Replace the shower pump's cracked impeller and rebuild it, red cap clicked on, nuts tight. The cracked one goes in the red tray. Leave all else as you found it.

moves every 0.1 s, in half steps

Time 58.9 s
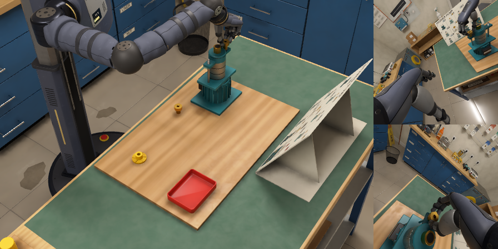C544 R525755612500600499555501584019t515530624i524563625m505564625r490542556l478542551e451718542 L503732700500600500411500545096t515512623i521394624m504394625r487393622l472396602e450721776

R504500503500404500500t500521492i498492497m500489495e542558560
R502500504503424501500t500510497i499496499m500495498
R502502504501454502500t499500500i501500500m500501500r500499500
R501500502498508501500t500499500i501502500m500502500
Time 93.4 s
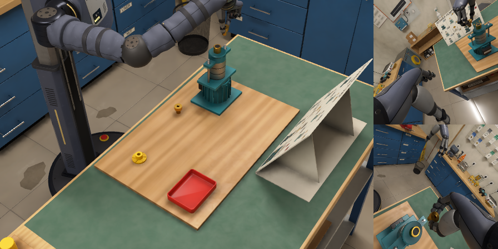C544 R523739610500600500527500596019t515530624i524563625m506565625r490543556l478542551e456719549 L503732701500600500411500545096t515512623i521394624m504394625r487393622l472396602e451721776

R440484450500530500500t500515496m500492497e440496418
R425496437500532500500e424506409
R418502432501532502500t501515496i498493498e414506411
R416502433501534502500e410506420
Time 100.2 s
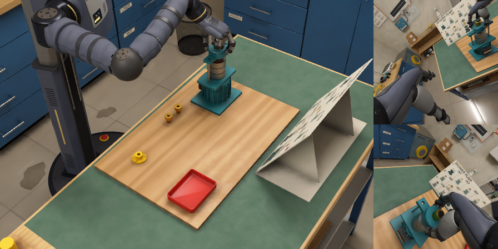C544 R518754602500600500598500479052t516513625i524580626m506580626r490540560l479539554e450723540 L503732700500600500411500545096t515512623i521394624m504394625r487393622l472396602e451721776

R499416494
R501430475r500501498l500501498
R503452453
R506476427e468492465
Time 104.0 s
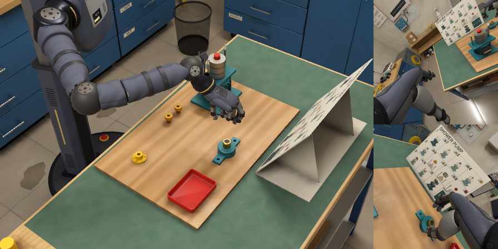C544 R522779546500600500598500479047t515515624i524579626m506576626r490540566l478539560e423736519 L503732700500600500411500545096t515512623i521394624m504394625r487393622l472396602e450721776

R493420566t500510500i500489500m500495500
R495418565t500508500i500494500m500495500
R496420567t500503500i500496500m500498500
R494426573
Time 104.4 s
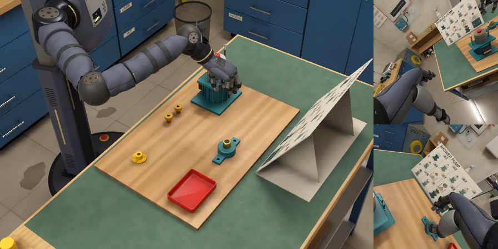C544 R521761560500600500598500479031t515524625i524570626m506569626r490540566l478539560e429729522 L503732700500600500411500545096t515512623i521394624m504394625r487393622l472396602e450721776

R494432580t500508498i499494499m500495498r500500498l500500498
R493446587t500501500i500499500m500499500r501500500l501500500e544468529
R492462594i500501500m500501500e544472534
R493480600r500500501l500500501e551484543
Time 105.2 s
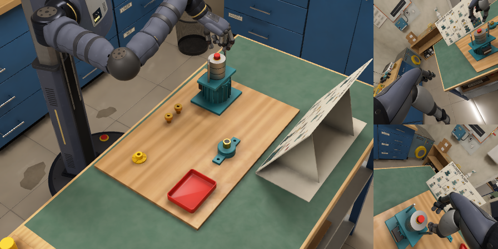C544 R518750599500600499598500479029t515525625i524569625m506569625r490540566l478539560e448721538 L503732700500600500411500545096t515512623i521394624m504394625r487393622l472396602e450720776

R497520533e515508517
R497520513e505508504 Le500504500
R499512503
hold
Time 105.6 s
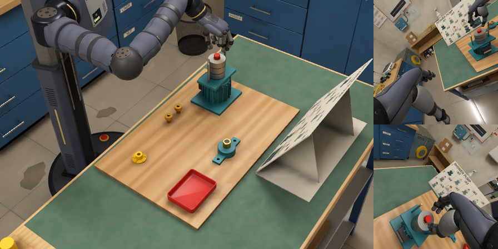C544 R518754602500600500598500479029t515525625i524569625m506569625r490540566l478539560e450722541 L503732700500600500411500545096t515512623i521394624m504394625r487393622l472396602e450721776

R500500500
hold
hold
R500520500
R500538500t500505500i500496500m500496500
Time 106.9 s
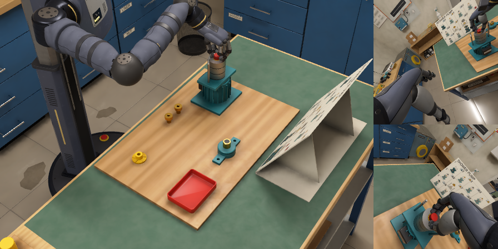C544 R518762602500600500598500479015t515530624i524560625m506561625r490540566l479539560e450727540 L503732700500600500411500545096t515512623i521394624m504394625r487393622l472396602e450721776

Rt503528490i498489496m499489495
R500494500t502519494i499492498m500492497r500500497l501500497
R502490499i498491497m500491496r500500497l501501497
R502486499t502521492i498489496m500490495
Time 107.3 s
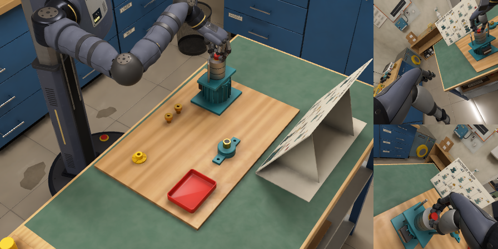C544 R517762602500600500598500479013t516533624i524560625m506561625r490540562l479539556e450727540 L503732700500600500411500545096t515512623i521394624m504394625r487393622l472396602e450721776

R502482499t502524491i498488496m499489495r500500497l500500498
R500484500t501522492i498490496m499490496l500500498
R500490500t501517494i498492497m500492497r500501497l500500498
R500494500l500501498
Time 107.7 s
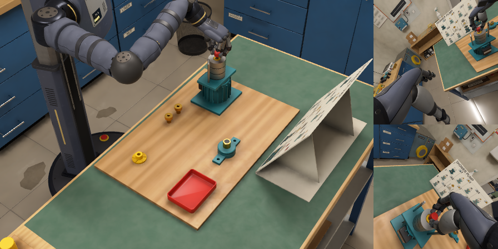C544 R518759602500600500598500479012t515533624i524560625m506561625r490540559l479540553e450726540 L503732700500600500411500545096t515512623i521394624m504394625r487393622l472396602e450721776

hold
Rr500501499l500501499
hold
R498494501t502516495r499501499l500501499
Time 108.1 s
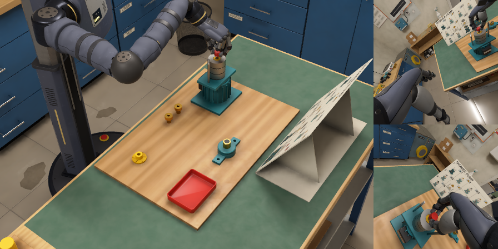C544 R518759602500600500598500479012t515533624i524560625m506561625r490541557l479541551e450725540 L503732700500600500411500545096t515512623i521394624m504394625r487393622l472396602e450721776

R499470498t502514496i498493498m500493497r499501499
R494448492t501512496
R481448476i499494498m500494497r500502499e484470481
R466462456t501511497e464476460
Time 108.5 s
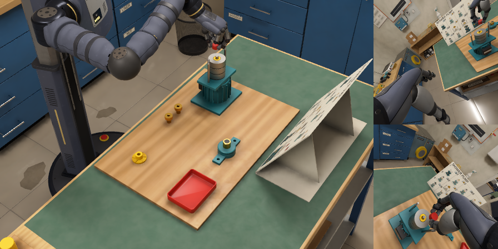C544 R515749599500600500598500479013t515533624i524560625m507561625r490543556l478541551e449721539 L503732701500600500411500545096t515512623i521394624m504394625r487393622l472396602e450721776

R450482433m499495498 Le498500501
R439500421t501511497i499495498
R437516417
R440536423t501510497
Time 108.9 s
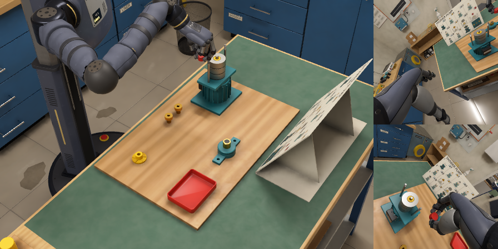C544 R502750582501600500598499479013t515532624i524560625m506561625r490543556l478541551e434721525 L503732700500600500411500545096t515512623i521394624m504394625r487393622l472396602e450721776

R455564442
R472590463
R486604482
R495608494
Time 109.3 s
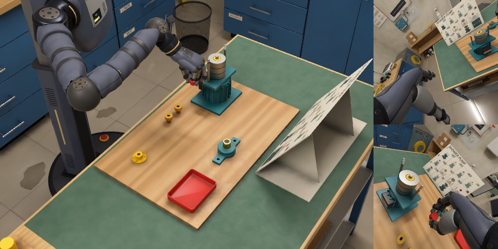C544 R497770575500600500598500479013t515532624i524560625m506561625r490543556l478541551e421731518 L503732700500600500411500545096t515512623i521394624m504394625r487393622l472396602e450721776

R498610496
R498610496
R496608497e488542504
R497604499t501512497i498494499e491538505
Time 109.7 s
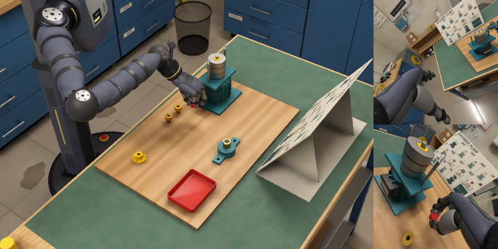C544 R496794574500600500598500479013t515532624i524560625m506561625r490543556l478541551e418741518 L503732700500600500411500545096t515512623i521394624m504394625r487393622l472396602e450721776

R500588500t501513496i498493498m500494497e495536507
R500568500t501514496e494530505
R500544500t501511497i499493498m500494498e497516504
R500524500t501509497i499495498m501496498e499510503
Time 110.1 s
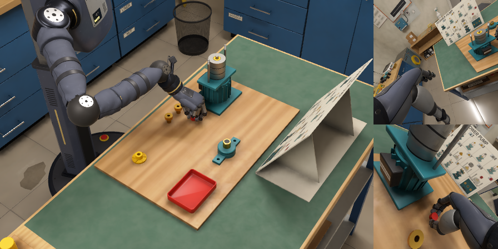C544 R496807574500600500598500479013t515533624i524560625m506561625r490543556l478541551e418747520 L503732700500600500411500545096t515512623i521394624m504394625r487393622l472396602e450721776

R498510501
hold
R499502498
hold
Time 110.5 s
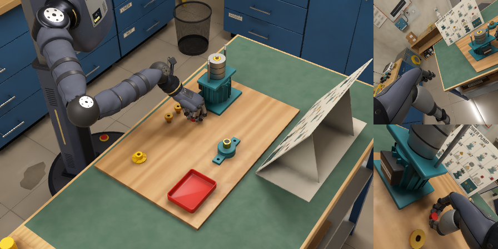C544 R496808574500600500598500479014t515532624i524560625m507561625r490543556l478541551e417748520 L503732700500600500411500545096t515512623i521394624m504394625r487393622l472396602e450721776

Rt500507498i499496499m500496499
R500500500t500502500i500499500m500499500
R500498500t500499500i500501500m500501500
R500494500t500498500i500502500m500502500
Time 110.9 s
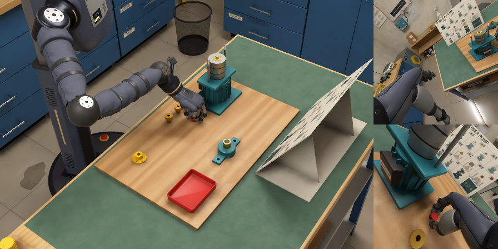C544 R496808574500600500598500479016t515531624i524562625m507562625r490543556l478541551e418748520 L503732700500600500411500545096t515512623i521394624m504394625r487393622l472396602e450721776

R500486500t500497500i500503500m500503500
R500470500t500496500i500504500m500504500
R500452500t500495500i500505500m500505500r500498504l500500503
R500428500i500504500r500499503l500499503
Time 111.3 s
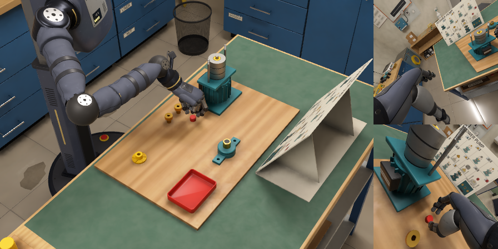C544 R496800574500600500598500479026t515526624i524567625m507568625r490542558l478541552e418746519 L503732700500600500411500545096t515512623i521394624m504394625r487393622l472396602e450721776

R503408501t500497500i500504500m500503500r500498507l501498506
R501400502t500490500i500511500m500510500r500499504l500499503e510452493
R502398504t500482500i500518500m500518500r500500504
R502396504t500482500i500517500m500517500r500500502l500500502
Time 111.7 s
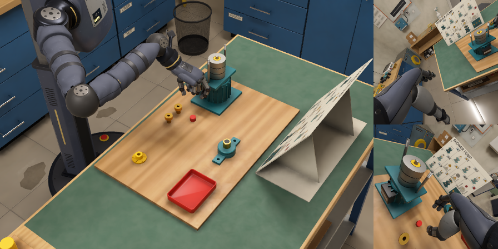C544 R496778575500600500598500479054t515513625i524582626m507582625r490541563l478540556e419736518 L503732700500600500411500545096t515512623i521394624m504394625r487393622l472396602e450721776

R505396504r500500502
R507398510r500500502
R514404520r500499501l501500501e533450512
R531422538r500499501l501500501e555456528
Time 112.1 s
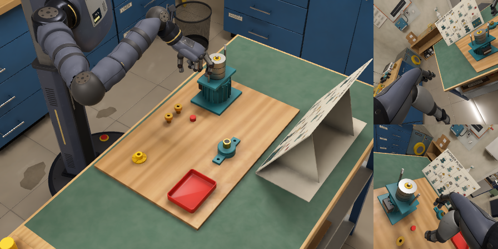C544 R499756578500600500598500479069t515505624i524588625m507588625r490541565l479540558e425727519 L503732700500600500411500545096t515512623i521394624m504394625r487393622l472396602e450720776

R546442559
R556468575l500499501
R561486579
R557496572
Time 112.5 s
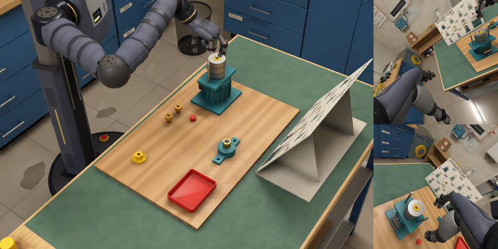C544 R511750594499600500598500479069t515505624i524588625m507588625r490540566l479539559e442722531 L503732700500600500411500545096t515512623i521394624m504394625r487393622l472396602e450720776

R547500561
R533510542
R519520524e517504520
R508520512e506504508
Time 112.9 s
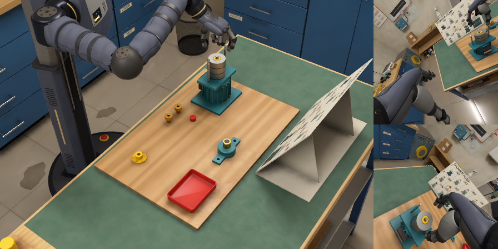C544 R518753602500600499598500479069t515505624i524588625m507588625r490540566l479539560e450722540 L503732700500600500411500545096t515512623i521394624m504394625r487393622l472396602e450720776

R502512504
hold
R499500498
hold
hold
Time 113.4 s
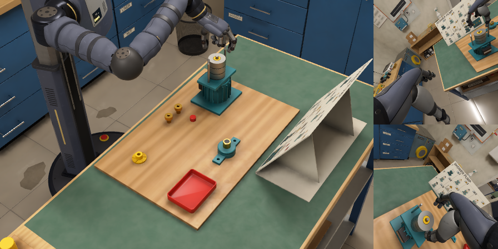C544 R518754602500600500598500479069t515505624i524588625m507588625r490540566l479539560e450722541 L503732700500600500411500545096t515512623i521394624m504394625r487393622l472396602e450720776

R500538500
R500574500t500505500i500496500m500496500
R499566498i500495500m500495500
R499538498t500505500i500495500m500495500
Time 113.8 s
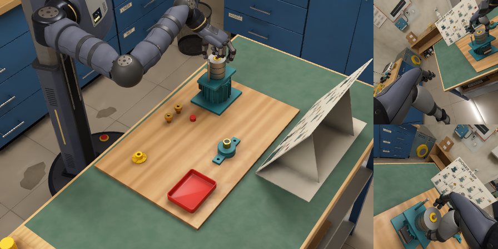C544 R518765602500600500598500479061t515509624i524584625m507584625r490540566l479539560e450729540 L503732700500600500411500545096t515512623i521394624m504394625r487393622l472396602e450720776

R498518501t500505500i500495500m500495500
R498510501t501500500i500495500m500495500
Rt500499500i500495500m500495500
Rt500505500i500499500m500499500
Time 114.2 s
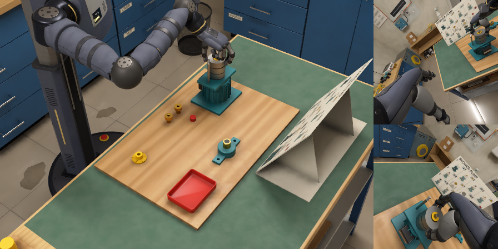C544 R518767602500600500598500479056t515508624i524580625m507580625r490540566l479539560e449730540 L503732700500600500411500545096t515512623i521394624m504394625r487393622l472396602e450720776

Rt500514499i499497499m500498499r500500498l500501498
Rt501520498i499495499m500495499r500500497l501500497
Ri499492499m499493498r500500497l501501497
R500496500t501518498i499489499m499490498r500500497l501501497
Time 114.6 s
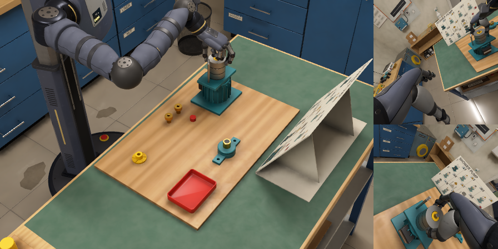C544 R518767602500600500598500479053t515513624i524581625m506581625r490540563l479539556e449730540 L503732700500600500411500545096t515512623i521394624m504394625r487393622l472396602e450720776

R500490500r500500497
R500474500r500500497l500500498
R500456500r500500497l500500498e502474499
R500434500e505458502
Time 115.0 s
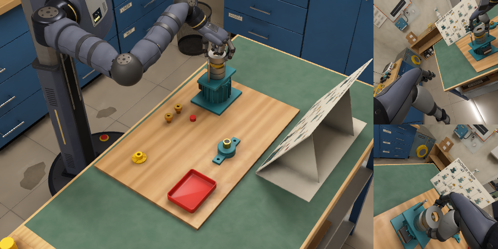C544 R518761602500600500598500479053t515512624i524580625m506580625r490540559l479540553e450727540 L503732700500600500411500545096t515512623i521394624m504394625r487393622l472396602e450720776

R498420496r500501498l500501498
R495428482
R492448462
R487472435r500501498l500501499
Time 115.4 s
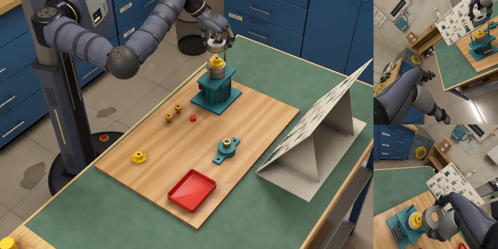C544 R517747596500600500598500479053t515512624i524580625m506580625r490541558l478541552e448720538 L503732701500600500411500545096t515512623i521394624m504394625r487393622l472396602e451721776

R484492416
R481506406
R479514403r499502499e432510443
R481534411
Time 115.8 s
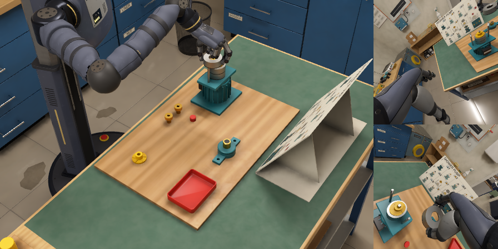C544 R513749576500600500598500479053t515512624i524580625m506580625r490543556l478542551e436722526 L503732700500600500411500545096t515512623i521394624m504394625r487393622l472396602e450721776

R485558422
R488578441
R492590459
R493598470
